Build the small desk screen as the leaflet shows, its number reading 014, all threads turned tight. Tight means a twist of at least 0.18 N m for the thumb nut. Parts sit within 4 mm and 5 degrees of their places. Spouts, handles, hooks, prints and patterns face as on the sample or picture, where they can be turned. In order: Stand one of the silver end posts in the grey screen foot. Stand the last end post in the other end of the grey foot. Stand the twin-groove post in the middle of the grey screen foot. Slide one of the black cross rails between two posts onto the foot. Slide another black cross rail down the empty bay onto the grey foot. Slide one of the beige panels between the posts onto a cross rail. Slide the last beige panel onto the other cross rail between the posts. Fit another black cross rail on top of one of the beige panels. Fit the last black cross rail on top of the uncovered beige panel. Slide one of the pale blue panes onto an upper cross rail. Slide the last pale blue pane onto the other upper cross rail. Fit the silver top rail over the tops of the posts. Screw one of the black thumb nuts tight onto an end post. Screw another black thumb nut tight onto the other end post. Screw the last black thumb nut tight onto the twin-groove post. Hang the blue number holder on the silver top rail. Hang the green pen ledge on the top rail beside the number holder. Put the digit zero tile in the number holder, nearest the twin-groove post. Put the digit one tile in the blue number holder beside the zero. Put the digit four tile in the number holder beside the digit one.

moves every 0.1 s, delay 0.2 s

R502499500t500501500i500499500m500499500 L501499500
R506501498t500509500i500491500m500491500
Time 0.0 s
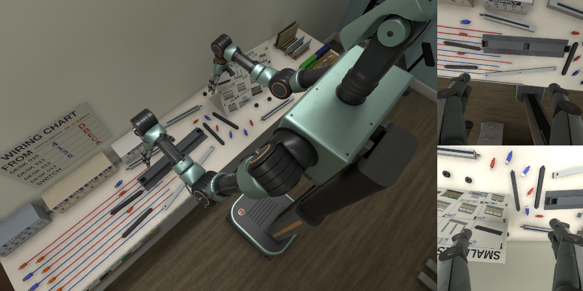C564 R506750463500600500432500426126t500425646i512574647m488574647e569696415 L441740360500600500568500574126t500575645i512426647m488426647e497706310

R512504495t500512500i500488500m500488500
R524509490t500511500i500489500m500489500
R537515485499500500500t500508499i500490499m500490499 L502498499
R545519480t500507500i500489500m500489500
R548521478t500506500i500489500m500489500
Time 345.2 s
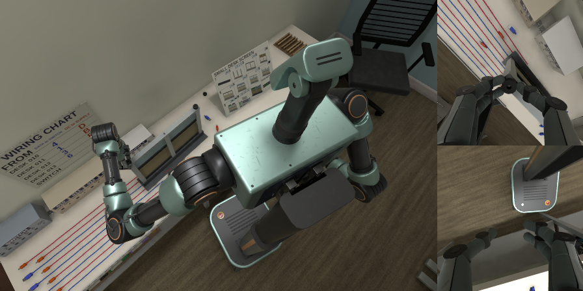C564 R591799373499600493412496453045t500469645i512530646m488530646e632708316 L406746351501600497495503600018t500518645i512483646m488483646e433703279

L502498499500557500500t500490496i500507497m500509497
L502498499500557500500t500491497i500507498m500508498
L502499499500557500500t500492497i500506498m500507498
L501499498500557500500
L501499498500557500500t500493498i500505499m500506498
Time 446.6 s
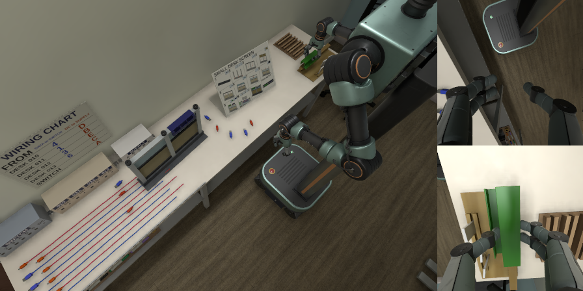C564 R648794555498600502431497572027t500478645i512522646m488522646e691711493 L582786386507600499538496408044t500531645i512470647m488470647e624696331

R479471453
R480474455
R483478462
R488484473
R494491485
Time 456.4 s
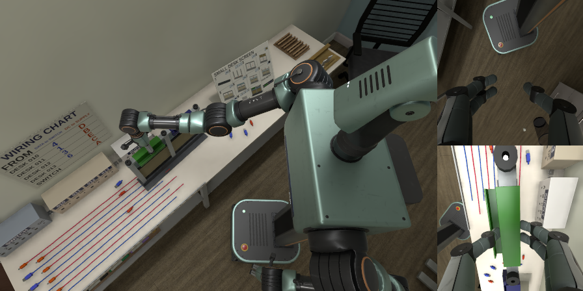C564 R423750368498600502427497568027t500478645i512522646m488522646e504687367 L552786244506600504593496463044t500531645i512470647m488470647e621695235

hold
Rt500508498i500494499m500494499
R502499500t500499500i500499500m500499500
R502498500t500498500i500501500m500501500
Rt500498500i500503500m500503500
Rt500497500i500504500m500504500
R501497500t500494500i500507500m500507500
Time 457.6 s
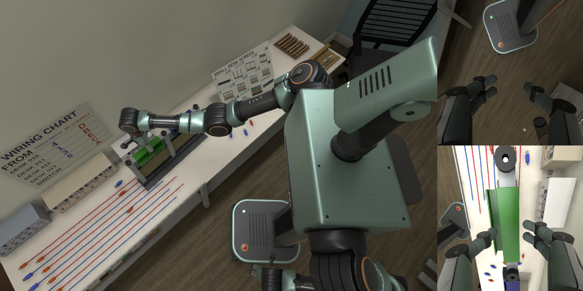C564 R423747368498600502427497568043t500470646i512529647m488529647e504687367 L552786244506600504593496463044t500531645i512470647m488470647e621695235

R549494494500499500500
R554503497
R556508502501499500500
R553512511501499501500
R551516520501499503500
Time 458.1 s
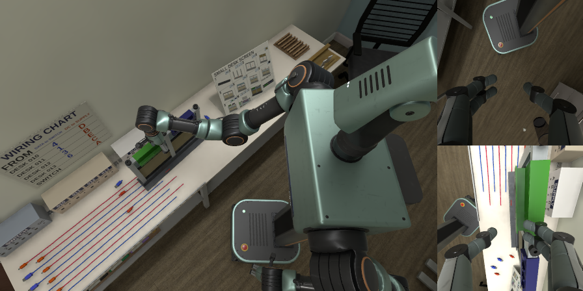C564 R440742366497600502426497568044t500469646i512530647m488530647e521704365 L552786244506600504593496463044t500531645i512470647m488470647e621695235

R548517528501498504500
R547517533502498504500
R545515533502498503500
R546516533
R545516533501500500500
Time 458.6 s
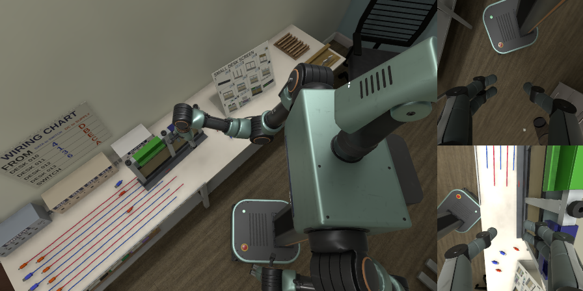C564 R468750378491600504425491565044t500469646i512530647m488530647e549716375 L552786244506600504593496463044t500531645i512470647m488470647e620696235

R544516534501500499500
R543515536501499498500
R541514537
R539513536499498498500
R536512533498497498500
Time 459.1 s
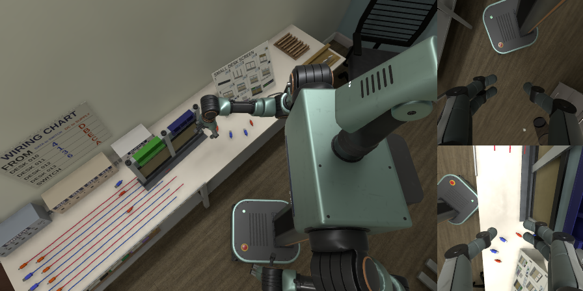C564 R491759396491599507424489564044t500469646i512530647m488530647e574710402 L552786244506600504593496463044t500531645i512470647m488470647e620696235

R526508524499498498500
R516504515499499498500
R506501506
R502500502
hold
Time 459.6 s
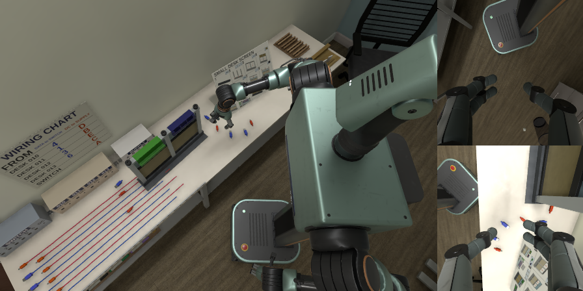C564 R506764410494600505422492562044t500469646i512530647m488530647e585689427 L552786245506600504593496463044t500531645i512470647m488470647e620696235

hold
hold
hold
R499499499
hold
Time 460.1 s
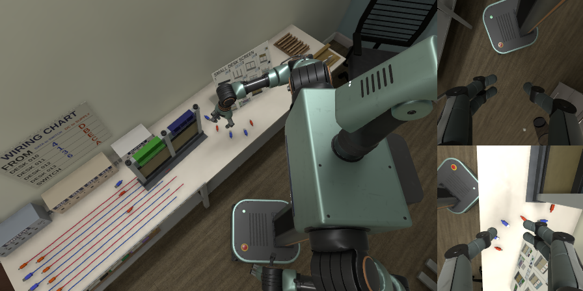C564 R507765411494600504421493562044t500469646i512530647m488530647e585688428 L552786244506600504593496463044t500531645i512470647m488470647e620696235

R499500499
R500500499
hold
hold
B499498499
B496493497
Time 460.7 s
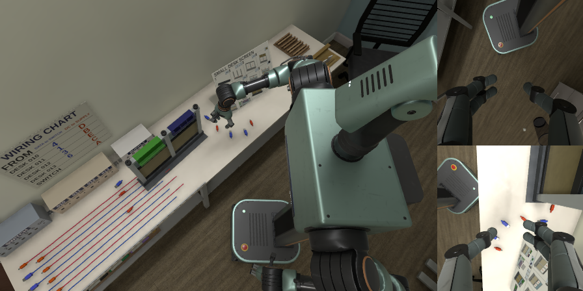C564 R507765411495600504422493562044t500469646i512530647m488530647e585689427 L552786244506600504593496463044t500531645i512470647m488470647e620696235

B491485494
B486477491
B481469488
B477462485
B473455482
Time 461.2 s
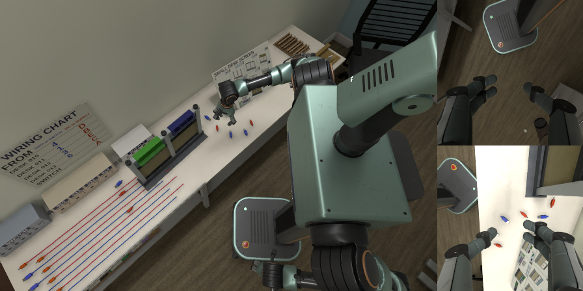C564 R511764417495600505422493563044t500469646i512530647m488530647e591689433 L553786249506600505592496461044t500531645i512470647m488470647e623696240

B469450480
B467446479
B465444478
B463440476
B462440476
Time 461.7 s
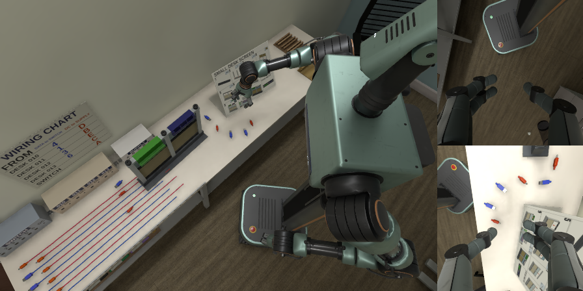C564 R534765446495600505427493568044t500469646i512530647m488530647e614689455 L565786276506600504589496455044t500531645i512470647m488470647e633696261

B462439475
B463441476
B465443477
B466446478
B469450480
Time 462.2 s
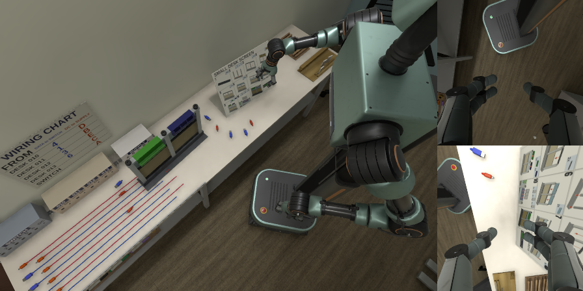C564 R568765481495600505433493574044t500469646i512530647m488530647e648689483 L584786309506600503585496448044t500531645i512470647m488470647e650696288

B473456482
B478463485
B482470488
B486477491
B491486494
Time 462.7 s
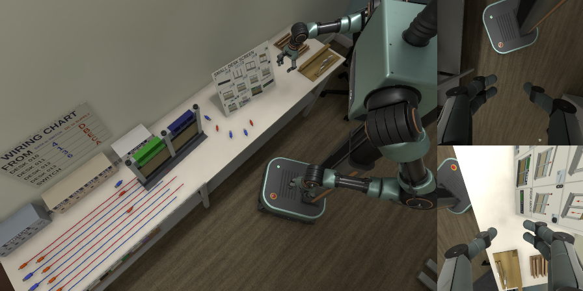C564 R597765506495600505438493578044t500469646i512530647m488530647e676689503 L601786333506600502581496442044t500531645i512470647m488470647e664695308

B496494497
hold
hold
hold
hold
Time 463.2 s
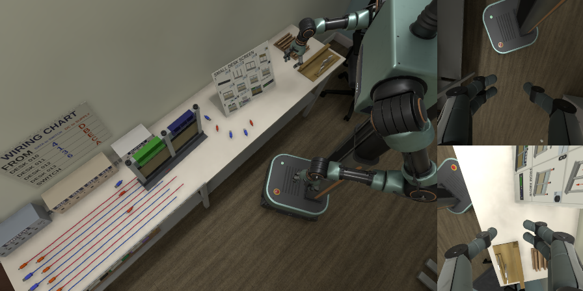C564 R605765512496600505440493580044t500469646i512530647m488530647e684689507 L605786339507600502580496440044t500531645i512470647m488470647e669695313

hold
hold
hold
hold
hold
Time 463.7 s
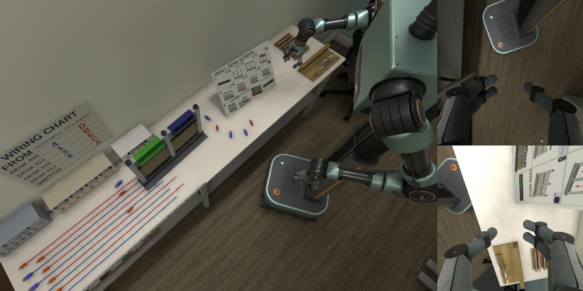C564 R604765512496600506440493580044t500469646i512530647m488530647e684689507 L605786339507600502580496440044t500531645i512470647m488470647e669696313

R506502502t500508500i500492500m500492500
R515506506t500503499i500498499m500498499
R529512513t500508498i500494499m500494499
R539516519t500506500i500495500m500495500
R545518523t500504500i500496500m500496500
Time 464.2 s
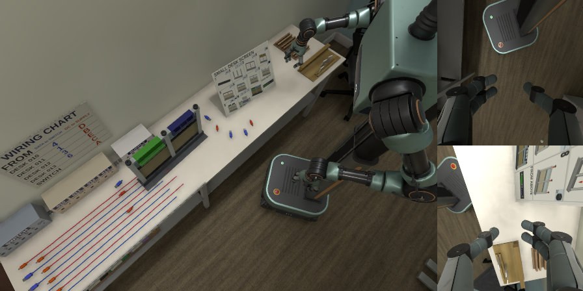C564 R607766513496600506440493580035t500474646i512526647m488526647e686685510 L605786339507600502580496440044t500531645i512470647m488470647e669696313

R547518524t500503501i500496501m500496501
R547519524t500502500i500498500m500498500
R548519525t500508497i500494498m500494498
R546518524t500502499i500498499m500498499
R548518525t500505499i500495499m500495499
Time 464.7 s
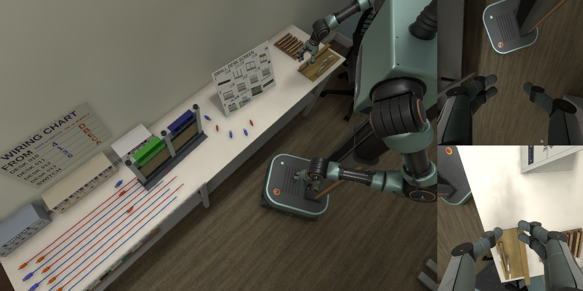C564 R630776525496600506440493580025t500479645i512521647m488521647e687660523 L605786339507600502580496440044t500531645i512470647m488470647e669696313

R547517527t500499501i500501501m500501501
R547517529501500500500t500503500i500497500m500497500
R545515530t500496501i500502501m500502501
R544514531t500496501
R541514532
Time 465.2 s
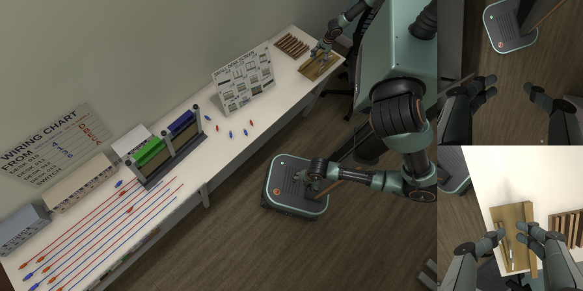C564 R655785540496600506440493580016t500484644i512517646m488517646e690656522 L605786339507600502580496440044t500531645i512470647m488470647e669696313

R537514531
R527516523
R516518514
R506515505
R501509501
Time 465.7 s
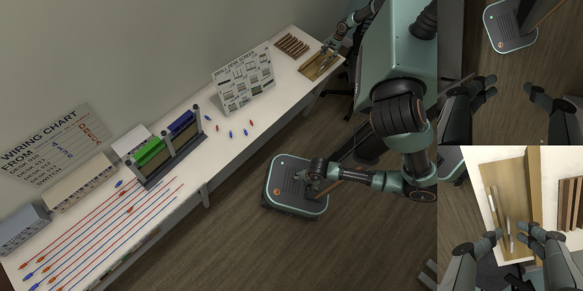C564 R675794556495600506440493580021t500480645i512519646m488519646e696669514 L605786339507600502580496440044t500531645i512470647m488470647e669695313

hold
R500500499
hold
hold
hold
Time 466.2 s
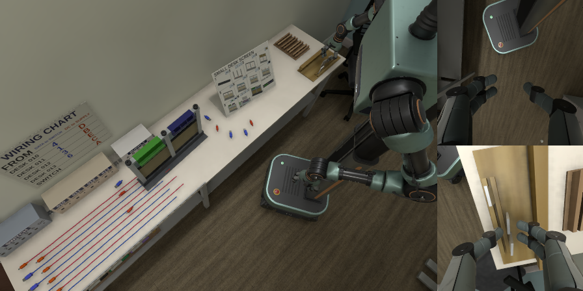C564 R676798558496600506440493580021t500480645i512519646m488519646e695676510 L605786339507600502580496440044t500531645i512470647m488470647e669695313

hold
R499498499
R498498498
hold
hold
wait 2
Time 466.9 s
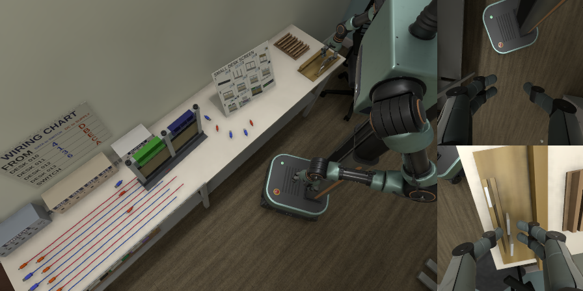C564 R676798557496600506440492580021t500480645i512519646m488519646e695675510 L605786339507600502580496440044t500531645i512470647m488470647e669696313

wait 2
R501501500t500501500i500499500m500499500
R501505500500501500500t500508497i500494498m500494498
R501510500t500502500i500499500m500498500
R501513500t500508497i500493498m500493498
R500511499t500498502i500500501m500500501
R500508499t500503499i500497499m500498499
R500504499t500499502i500500501m500500501
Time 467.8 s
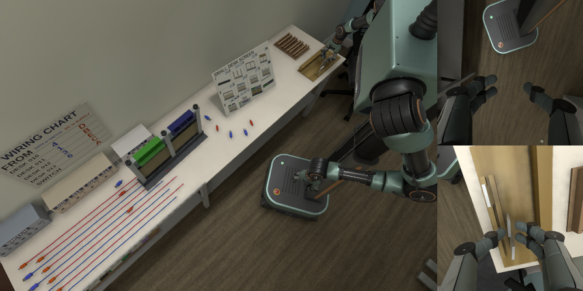C564 R677802558495600506441493580013t500485644i512515646m488515646e693681508 L605786339507600502580496440044t500531645i512470647m488470647e669696313

Rt500502501i500497501m500497501
R499500499t500502501
Rt500504500i500496500m500496500
Rt500504500i500495500m500495500
Rt500504500i500495500m500495500
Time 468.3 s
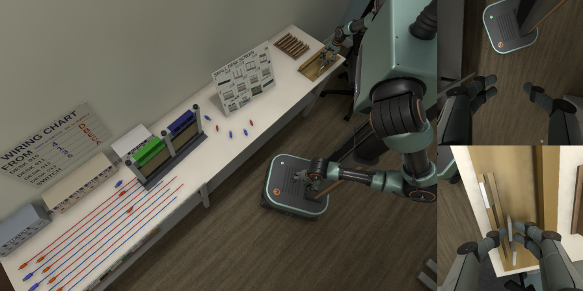C564 R677805558496600506441492580008t500487645i512512647m488512647e692684507 L605786339507600502580496440044t500531645i512470647m488470647e669696313

Rt500499500i500495500m500498500
Rt500507497i500495498m500495498
Rt500515493i500490495m500490495
Rt500522488i500486492m500485492
Rt500520489
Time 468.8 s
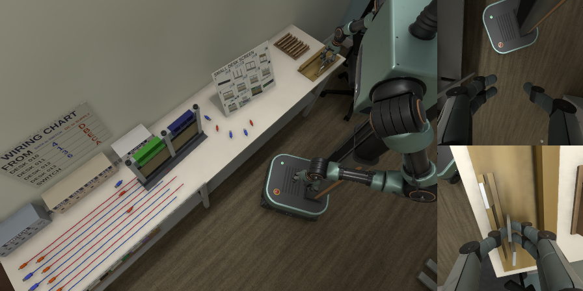C564 R677805558496600506441492580003t500488645i512508647m488509647e692684506 L605786339507600502580496440044t500531645i512470647m488470647e669696313

R500496500i500485493m500484493
R500491500t500519490
R499482500500499500500
R497476498500497500500
R492475495499493500500
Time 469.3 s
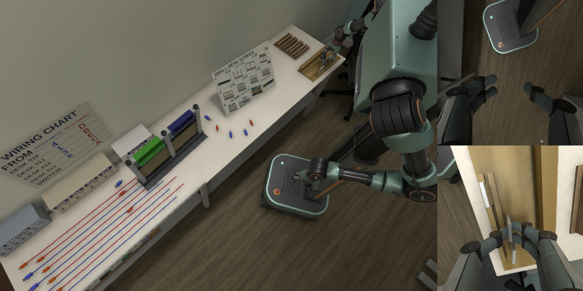C564 R677804558496600506441492580000t500491644i512508646m488508646e693683507 L605786339507600502580496440044t500531645i512470647m488470647e669696313

R487479492497488500500
R483485491496484500500
R481490490496482501500
R480492490496481501500
R481492490496480501500
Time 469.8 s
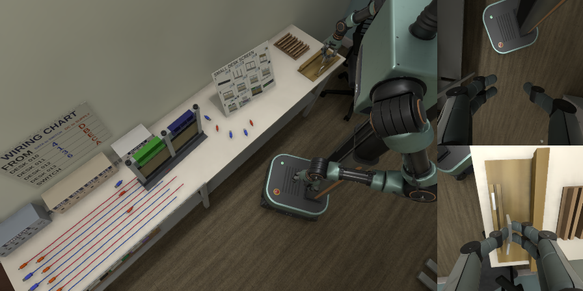C564 R672793555495600502429495570000t500491644i512508646m488508646e695669514 L605786339507600502580496440044t500531645i512470647m488470647e669696313

R481491490496480501500
R481492489495480502500
R481492489495481502500
R480492490496481503500
R480491490496481503500
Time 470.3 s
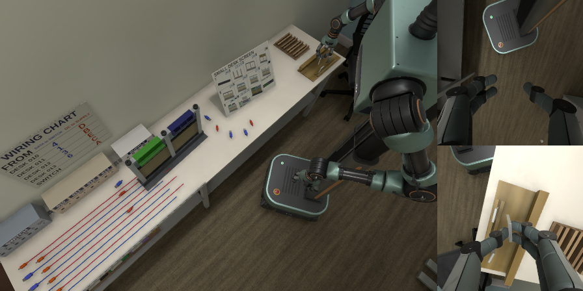C564 R663790550494600493409497541000t500491644i512508646m488508646e693666517 L605786339507600502580496440044t500531645i512470647m488470647e669696313

R480492489496481503500
R480492489496480504500
R482492491497482504500
R486493492498485503500
R490495494498490502500
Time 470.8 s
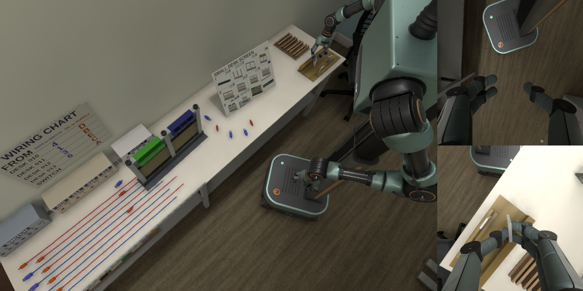C564 R653786545493598484401495510000t500491644i512508646m488508646e690665519 L605786339507600502580496440044t500531645i512470647m488470647e669696313

R494497496499495501500
R498499498
hold
hold
hold
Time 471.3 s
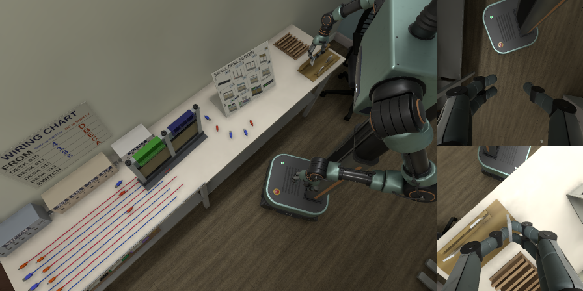C564 R648784542493597479401490491000t500491644i512508646m488508646e689665520 L605786339507600502580496440044t500531645i512470647m488470647e669696313

hold
B501502500
B504509500
B508519500
B512529499
B515538499
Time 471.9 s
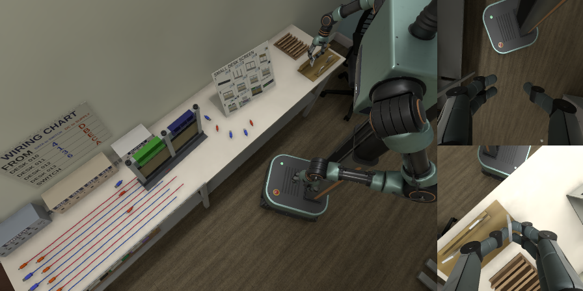C564 R647784541492597479401490491000t500491644i512508646m488508646e688665519 L604786339507600502580496440044t500531645i512470647m488470647e668696312

B519546499
B521552500
Rm500484492 B524559500
B525562499
B526564499
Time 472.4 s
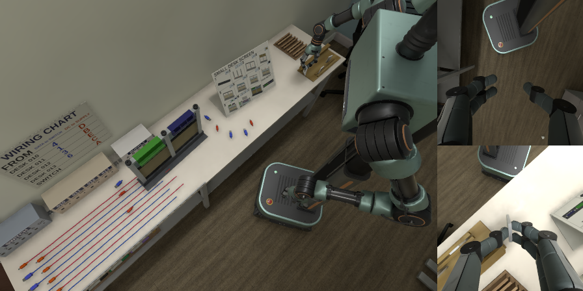C564 R632784521492597479401490491000t500491644i512508646m488508646e675665502 L588786318507600502580496440044t500531645i512470647m488470647e654695294

B527564499
B526564499
B525561499
B524558499
B521551499
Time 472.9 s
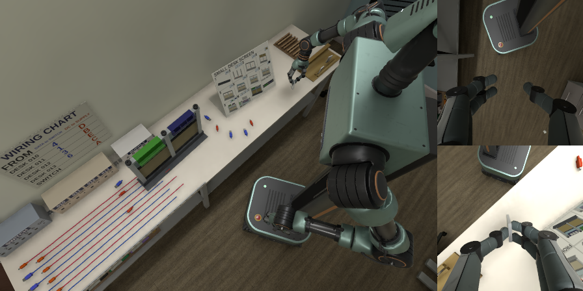C564 R610784492493597479401491492000t500491644i512508646m488508646e653665473 L565786290507600502580496440044t500531645i512470647m488470647e632695266

B518545499
B515537500
B511527500
B508519500
hold
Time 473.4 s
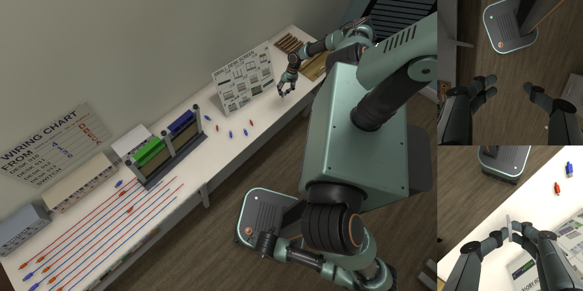C564 R593784471493598479401491492000t500491644i512508646m488508646e636666451 L549786269507600503580496440044t500531645i512470647m488470647e614696244

hold
hold
hold
hold
hold
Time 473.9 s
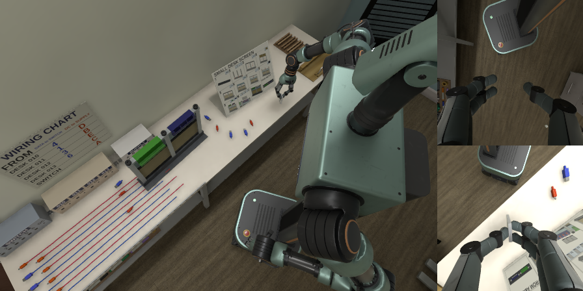C564 R592784469492597479401490492000t500491644i512508646m488508646e633666447 L547786267507600502580496440044t500531645i512470647m488470647e611696240

hold
hold
hold
hold
R495498496500497500500
